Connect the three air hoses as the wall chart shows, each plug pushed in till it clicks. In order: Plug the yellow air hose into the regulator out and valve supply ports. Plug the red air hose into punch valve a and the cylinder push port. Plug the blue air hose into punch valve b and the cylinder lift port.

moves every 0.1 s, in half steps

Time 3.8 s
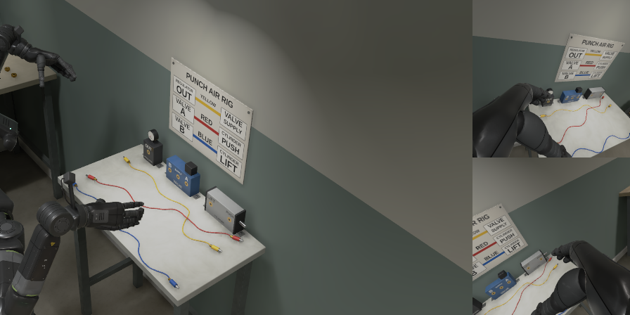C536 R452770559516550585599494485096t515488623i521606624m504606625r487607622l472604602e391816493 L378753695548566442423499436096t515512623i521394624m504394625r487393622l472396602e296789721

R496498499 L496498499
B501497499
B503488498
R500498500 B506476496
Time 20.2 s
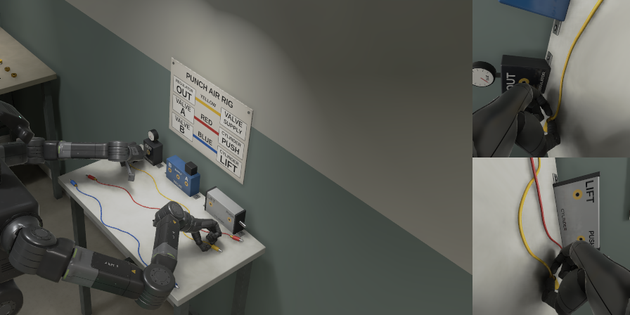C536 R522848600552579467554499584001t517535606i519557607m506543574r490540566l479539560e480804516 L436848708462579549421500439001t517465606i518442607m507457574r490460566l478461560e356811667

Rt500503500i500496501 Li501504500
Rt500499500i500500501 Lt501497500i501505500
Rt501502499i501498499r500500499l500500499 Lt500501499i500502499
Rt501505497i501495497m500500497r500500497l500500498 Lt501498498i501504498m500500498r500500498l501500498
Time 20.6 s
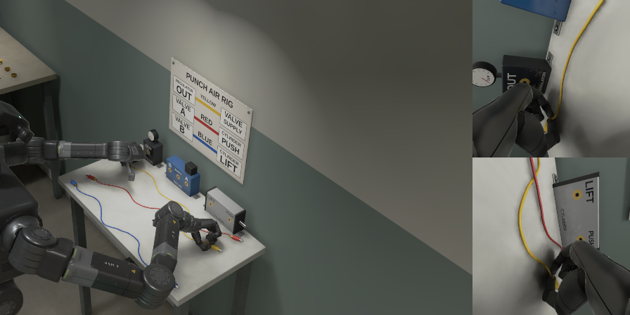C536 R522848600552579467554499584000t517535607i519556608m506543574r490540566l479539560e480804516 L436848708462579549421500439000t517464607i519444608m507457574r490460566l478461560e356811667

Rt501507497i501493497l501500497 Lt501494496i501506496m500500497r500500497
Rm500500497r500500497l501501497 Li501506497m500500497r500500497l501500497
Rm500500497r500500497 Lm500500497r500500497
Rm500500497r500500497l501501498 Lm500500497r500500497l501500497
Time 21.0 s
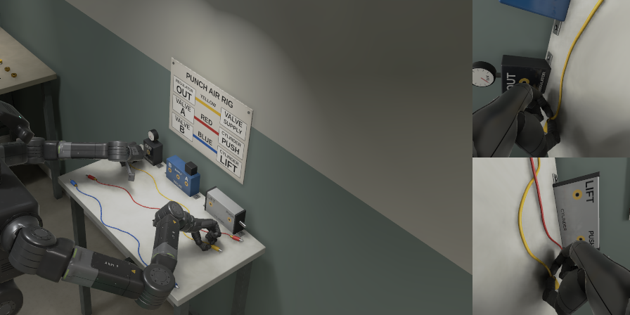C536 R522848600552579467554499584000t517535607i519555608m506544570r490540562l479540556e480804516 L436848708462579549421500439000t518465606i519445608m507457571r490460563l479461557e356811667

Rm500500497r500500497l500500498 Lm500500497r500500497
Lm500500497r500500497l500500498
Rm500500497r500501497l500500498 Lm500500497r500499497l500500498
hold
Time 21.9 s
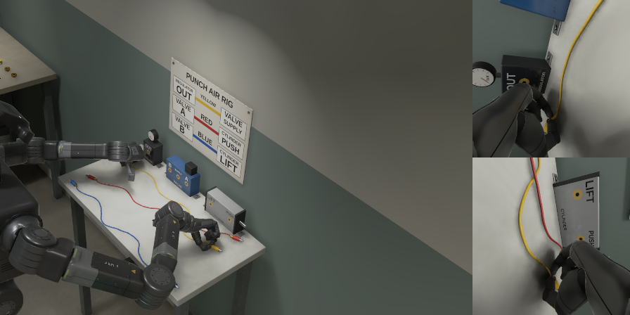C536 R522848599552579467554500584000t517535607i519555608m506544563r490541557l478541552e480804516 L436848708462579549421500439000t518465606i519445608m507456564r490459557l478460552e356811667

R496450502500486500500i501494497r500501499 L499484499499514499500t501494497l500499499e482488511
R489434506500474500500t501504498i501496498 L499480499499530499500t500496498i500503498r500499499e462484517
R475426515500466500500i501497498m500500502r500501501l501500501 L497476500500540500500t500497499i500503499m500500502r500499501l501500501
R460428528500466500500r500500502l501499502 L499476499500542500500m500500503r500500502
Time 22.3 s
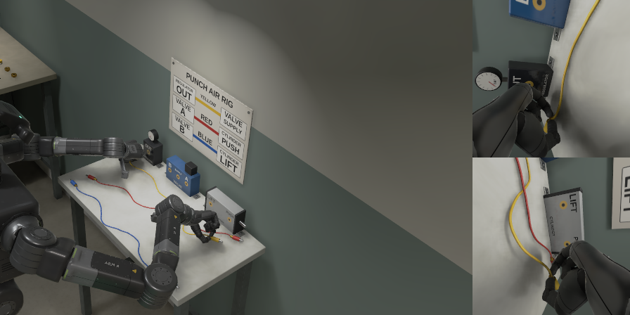C536 R520837601556579475541500591000t517535607i519555608m506545563r490542556l478542551e482799513 L436845708470579554412500452000t517465606i519445608m507455563r490458556l478459551e350808670

R445440541500466500500m500499503 L499476499499542499500l501500502
R438454552499464501500r500499502 L499476499499542499500m500500502
R431468556499464501500e502486530 L497476497499542499500t501496498i501504498
R430476560501464501500e501488534 L497474497500542500500t501495498
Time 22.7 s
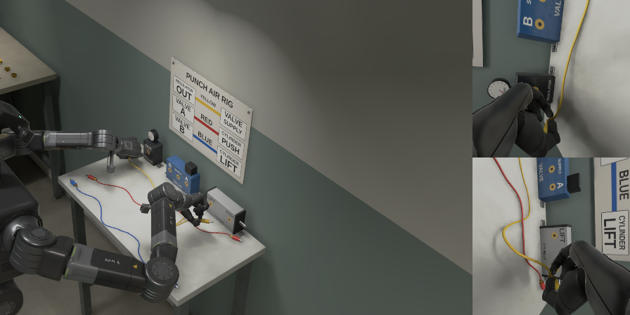C536 R509828611560579488519501598000t518535607i519555608m506544566r490541559l479541553e483796516 L437841708486579560402500478000t517465607i519445608m507456566r490458558l479459553e341805673

R430482560501466501500 L498474496500542500500i501505497m500500499r500499499l500500499
R431488562501466501500 L498474493499542499500t500494497i501506497m500500498r500499498
R431490562500466500500 L500476492499542499500t500493497m500500497l500500498
R431494565500464500500 L500476492499542499500
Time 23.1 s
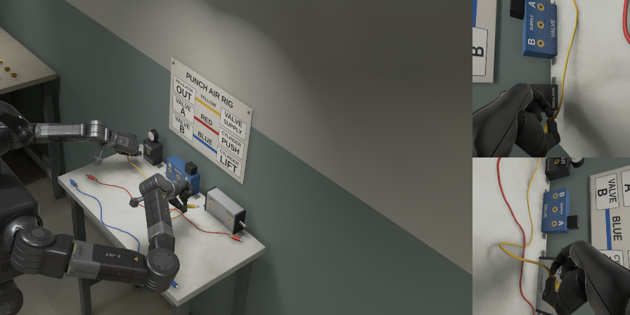C536 R497825625561579502496501600000t518535607i519555608m506544566r490541559l479541553e483795524 L437836708504579561400500506000t517465607i519445608m507456564r490457557l478459552e334801675

R433496566500464503500 L500476489500542500500t501493496i501507496r500500499
R434498567500464503500 L500478489499542501500
R437500570501464501500 L502478486497542500500
R440504570500464500500i500496498e483494556 L504480484499542499500
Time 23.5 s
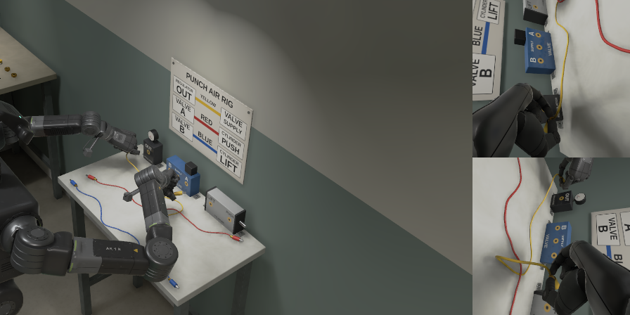C536 R484825639558580516472501596000t518535607i519555608m506544566r490541559l479541553e481795533 L438832706520580557406499534000t518465607i519445608m507456563r490457556l478459551e330797677

R444508571501464501500t500505498i500495498r500501499e481494556 L505484480499542499500
R450508574501466501500i501495497m500501498r500501498l500500499e478494559 L508488480500542500500
R457516575501466501500t501506497i501494497 L512494484500542500500
R470518573501464501500t501507496m500501498r499501498l500501498 L517500488500544500500
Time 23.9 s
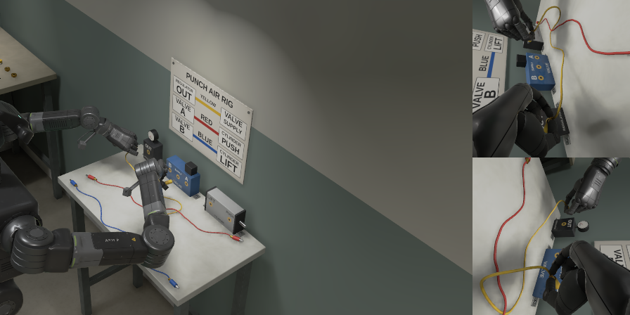C536 R475828655552580529451501587000t517536607i519555608m507545565r490542558l478541552e477794545 L440830702535580549419500558000t518465607i519445608m507456563r490457556l478459551e330795677

R491522563501464501500i501493496m500500498 L515504495500544500500
R507522548501466501500 L511508500500540500500t500493497i501506497l500499500
R517526532503478500500 L511516505500526500500
R515526519 L513524509t500495498i501505498
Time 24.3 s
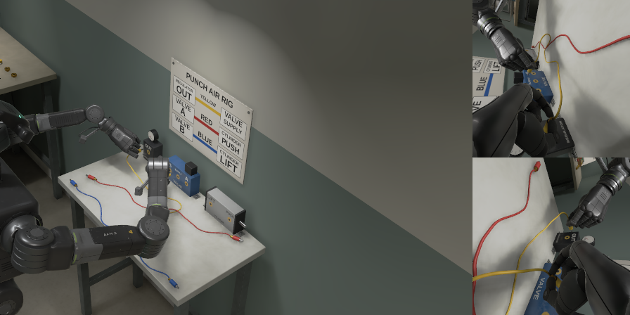C536 R474832665544581538434500576000t517537606i519554608m507545563r489543556l478542551e473795553 L443832702546580539435500576000t518465607i519445608m507456563r490457556l478458551e336798676

R513524512 L513524509t501496498i501504498m500500501r500500501l501501501
R512518508500500500500t501504499i501496498r500500499 L510518510m500500502r500500502l501501502
R510512507t501502499i501497498m500500501r500500501l500500501 L510510507m500500503r500501502
R507504504m500500502r500499502l501499502 L509504505t500496498
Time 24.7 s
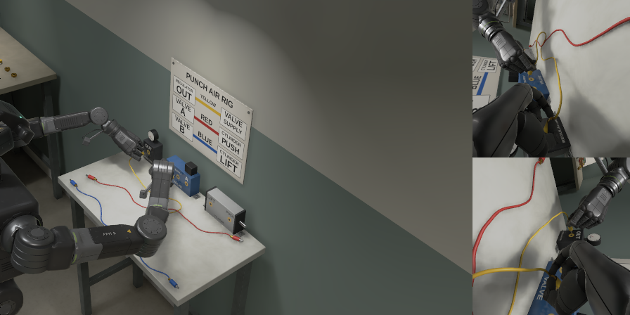C536 R477837668544581540433500574000t517536606i519555608m507545563r490543556l478542551e471796556 L446837704547580538437500577000t518465607i519445608m507456565r490458558l478459553e340799675

R504500501t501503499m500500503
hold
hold
R500496497
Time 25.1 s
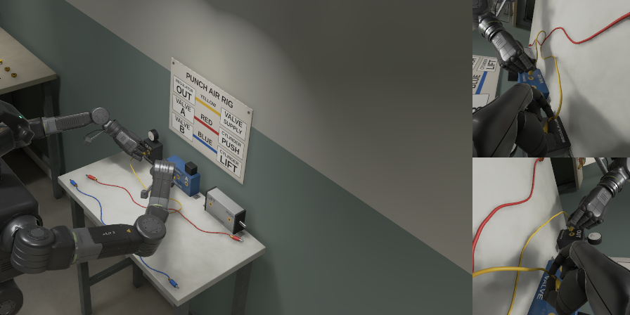C536 R478837669544581540433500574000t517536606i519555608m507545566r490542558l479541553e470797556 L446837705546580538436500577000t518465607i519445608m507456566r490458558l478459553e341800675

hold
hold
hold
L498494496
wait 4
R500498494
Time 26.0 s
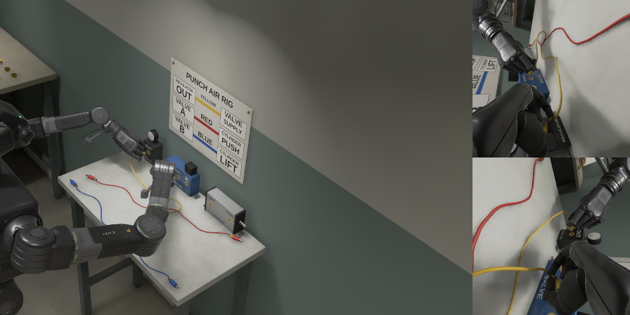C536 R478837669544581540433500574000t517536606i519555608m507545566r490542558l479541553e470796556 L446837705546580538436500577000t518465607i519445608m507456566r490458558l478459553e340799675

R497496494495504506500
R497498494488506513500
R499496499484508518500
R499498499484508518500
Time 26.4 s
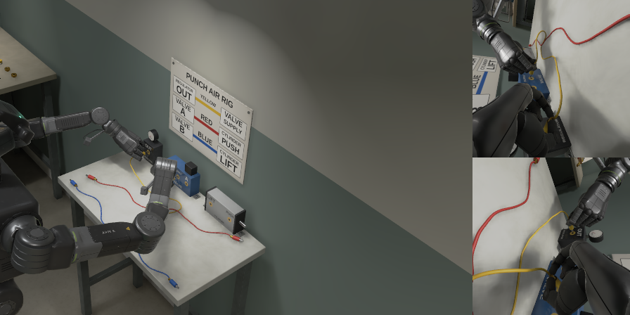C536 R478838668539586533435500576000t517536606i519555608m507545566r490542558l479541553e469795559 L446837704546580538436500577000t518465607i519445608m507456566r490458558l478459553e340799675

R501496499
R501496499496502504500
L501496496
hold
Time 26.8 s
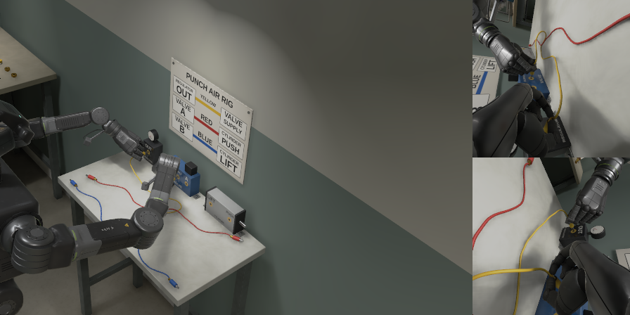C536 R478838668535589528437500578000t517536606i519555608m507545566r490542558l479541553e468794561 L446837704546580538436500577000t518465607i519445608m507456566r490458558l478459553e340799675

hold
hold
R499498499499500501500 L500498497
L500498494
R501496499 L501498496
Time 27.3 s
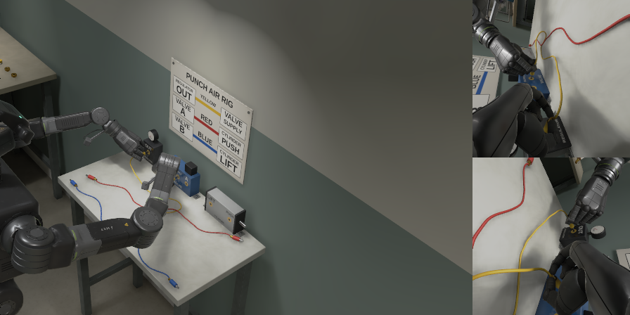C536 R477838669535590528437500578000t517536606i519555608m507545566r490542558l479541553e467794562 L446837704546580538436500577000t518465607i519445608m507456566r490458558l478459553e341799675

R503496500 L504498498
R506496503 L504498501
R506498503 L506496503
R506498503 L504496504
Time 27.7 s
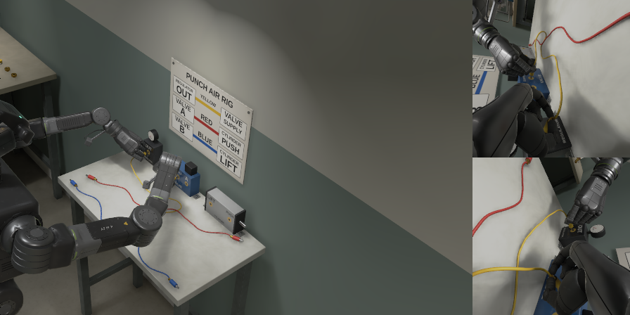C536 R478838669535590528437500578000t517536606i519555608m507545566r490542558l479541553e467793563 L447837705546580538436500577000t518465607i519445608m507456566r490458558l478459553e342800675

R504498501 L506496503
hold
R503496500500500500500 L503496500
Lt500495498r500500501l500500501
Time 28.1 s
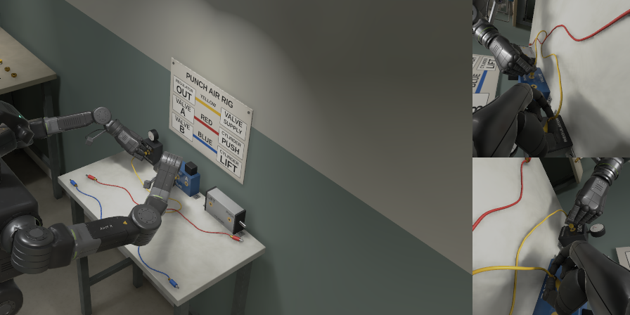C536 R479838670535590528437500578000t517536606i519555608m507545566r490542558l479541553e466793564 L448837705546580538436500577000t518465607i519445608m507456566r490458558l478459553e343799675

R501498499m500499501r500500501l500500501 Lt500496498
Rt501504499i501496498 L501498499t500495498i500505498
Rt501505498i501495497m500500499r500500499l500500499 Lt500494497m500500499r500499499l500500499
Rt501506498m500501498r500501498 Li501506497m500500498r500499498l500500498
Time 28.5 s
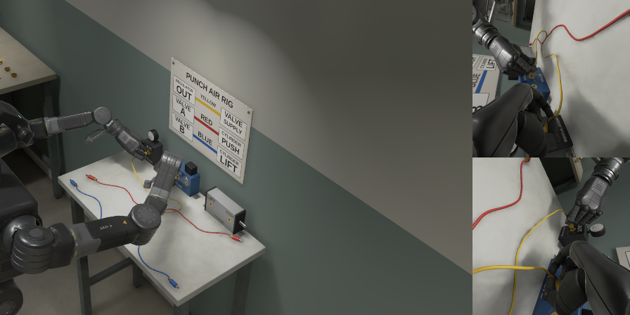C536 R479838670535590528437500578000t517536606i520555608m507544566r490542559l478541553e466793564 L448837705546580538436500577000t518465607i519445609m507456566r490458559l478459554e343799675

Rt501503499i500496498 Lt500493496r500499497l500499498
R501498499t501504499 L501498501i501507496m500500498
R503498503 L506498505
R504498504t500505498i500495497 L509496511t500493497i501506497
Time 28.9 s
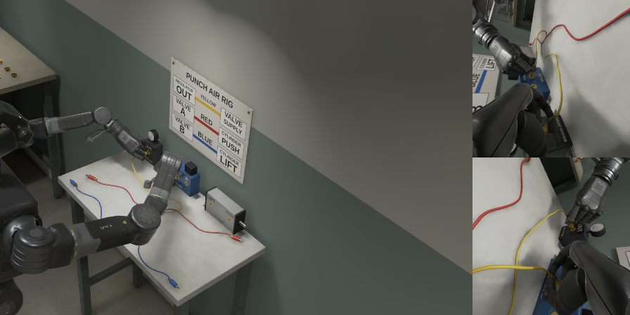C536 R479838670535590528437501578000t518536606i519555608m507545565r490543557l478541552e466793564 L448837706546580538437500577000t518465607i519445608m507456563r490457556l478458552e344799675

R507498504t500505498m500500499 L512496514e521490501
Ri501494497r500500499l500501499 L513496518
R509498503m500500499 L513498518
R509498503m500500499 L515496522
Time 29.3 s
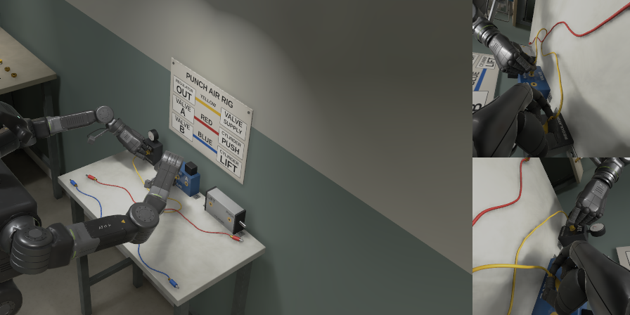C536 R479838671535590528437501578000t518536606i519555608m507545564r490543557l478541552e465793565 L449837707546580537437500578000t519465606i519445608m507456563r490457556l478458552e347798675

R510498504 L516496526
R511498505 L515496525t499494498l500500499
R511498505 L514494524
R514502508 L511496521
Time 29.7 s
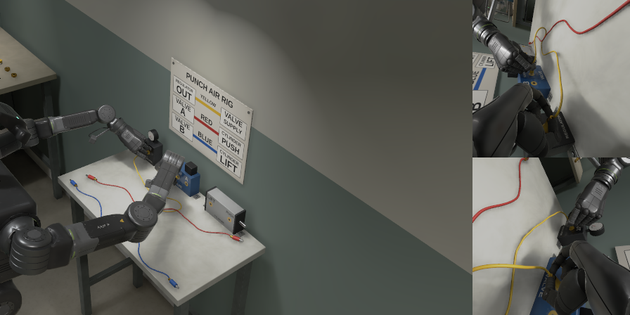C536 R480837671535590528437500578000t518536606i519555609m507545563r490543557l478542551e464793566 L450837708546581537438500578000t519464606i519444607m507456563r490457556l478458551e349798674

R520502511 L507496512
R526500513 L503496506
R529498513 L501496501
R531498510 L501496501
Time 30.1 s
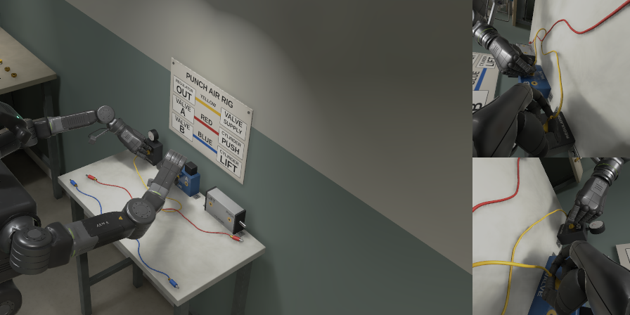C536 R481838673533590527436500577000t518536606i519555608m507545563r490543557l478542551e462792569 L450837708547580538437500578000t519464607i519444608m507456563r490457556l478458551e347798674

R529496508
Re491480513 L504498501
hold
R523494502 L503500500
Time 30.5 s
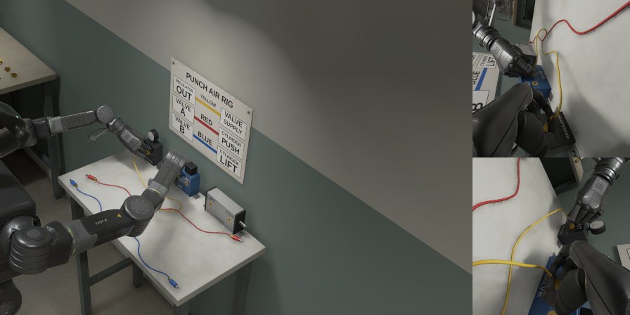C536 R481838673533590527436500577000t519536605i520554607m507545563r490543557l478542551e461790570 L450837707547580538437500577000t518464607i518444609m507456563r490457556l478458551e347798674

R514494500
R507494496 L501500499
R498496493 L498498496
R496496493e511494491 L498498496
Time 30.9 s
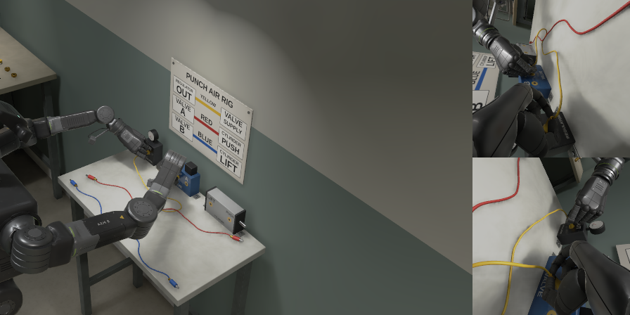C536 R481838672535590528437500577000t518536606i519555608m507545563r490543557l478542551e464791567 L450837707547580538436500577000t518464607i518444609m507456563r490457556l478458551e346798675

L498498496l501500500
Ri501495497
Rt500503499i500497498m500500501l501500501
Rm500499503r500500502l501499502 Lt499496498i501505497l500500501
Rm500499504r500499503 Lt500497498i501504498m499500502r500501502l500501502
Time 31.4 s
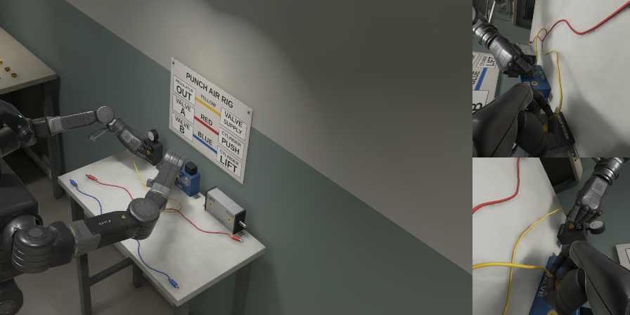C536 R481838672535590527437500578000t517536606i519555609m507544564r490543557l478541552e465790566 L450837707546580538436500577000t518464607i518445609m507456563r490457556l478458551e346798675

Rl501499502 Lm499500503l501501503
R497498494 Lm500500503r500501503
L498496496m500500503
hold
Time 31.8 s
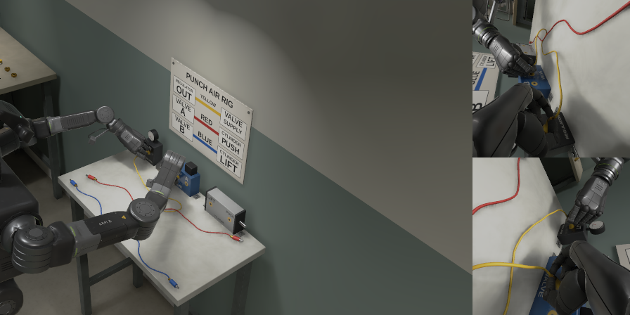C536 R481838672535590528437500578000t517536606i519555609m507544567r490542560l479540554e465790566 L450837707546580538436500577000t518464607i519445609m506456567r490458559l479459554e346798675

hold
Rt501501500i501499499m500500502r500500501l500500501 Li500503498r500500501l501501501
Rt500493502i499508500m500499503r500499503l501499502 Lt500501500i500498499m500501503r500501503l501501502
Rt498486501i498518499m500500505r500499505l500499504 L498496496t500505500i499492499m500501505r500502504l501502503
R498496496t498484500i497520499m500500506r500499505l500499504 Lt500507499i499491499m500500505r500502504l500502503
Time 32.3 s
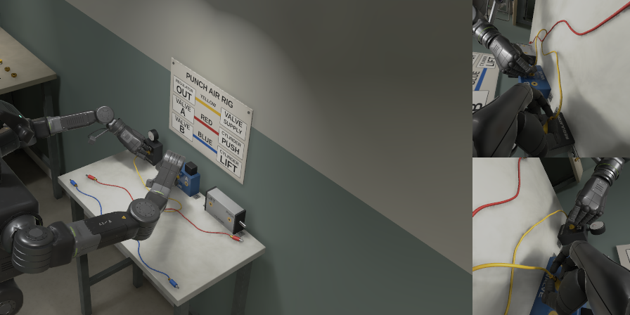C536 R480838672534590527437500578008t516530608i518563608m507543570r490541563l479539556e465790566 L450837707546580538436500577002t518466607i519442608m506457570r490459562l480461556e345798675

Rt499488500r500499503l500500503 Li499493500m500500503
R500496497t500493499r500500502 Lm500500502r500500502l500500502
hold
Rt501499499
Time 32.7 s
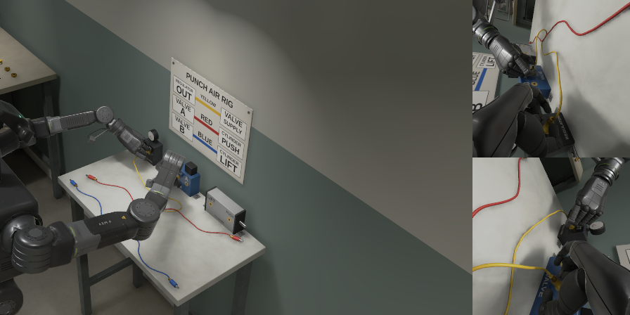C536 R480838672534590527437500578027t516517607i516577607m507543574r490540566l479539559e465790566 L450837707546580538436500577011t518471606i518435608m506457574r490460565l479462559e345798675

R500494497 L500494497l500499501
R500490497 L498488496
R503484491501498499500 L497482494500492500500
R505480483504494496500 L493480493501476501500
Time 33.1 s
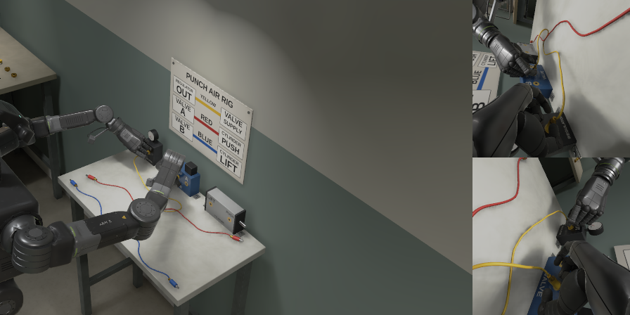C536 R481836671535589528436501577027t516518606i516577607m507543574r490540566l479539559e465790565 L449835707545580539434500575011t518471606i518435608m506457574r490460566l479461560e345798675

R515476470507492496500 L488480489501464501500
R524476460508492494500 L482478484501460499500
R532478454508492494500 L479476478501458499500
R537480449507492496500 L474478473500458500500
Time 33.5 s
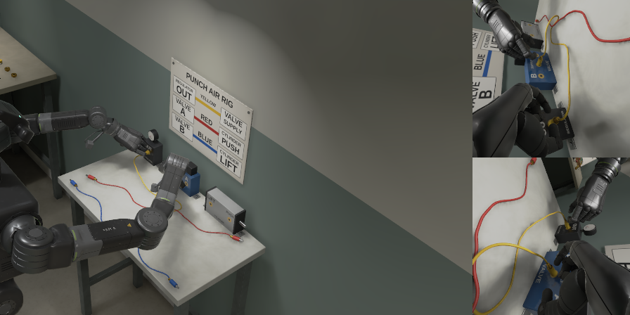C536 R485832664537586535432500574027t516518606i516577607m507543574r490540566l479539559e472790557 L445831705533580551416499555011t518471606i518435608m506457574r490460566l479461560e337795677

R539482446507492496500 L471480473500458500500e465482505
R541486445507492496500 L469484471500460500500
R543490445508492494500 L469484471500458500500
R543490445508492494500e525504444 L469486471500458500500
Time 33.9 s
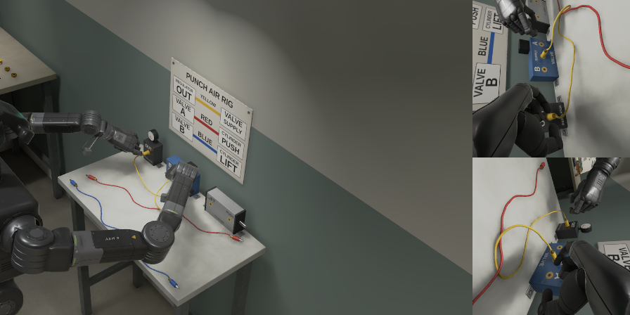C536 R493830654538583541428499570027t516518606i516577607m507543574r490540566l479539559e477792545 L439829700518580558405499530011t518471606i518435608m506457574r490460566l479461560e331793678

R543494445507492496500 L468490473500458500500
R545494446507492496500 L467492471500458500500
R545498449507492496500 L467494471500458500500
R545498449508492494500 L468494470500458500500
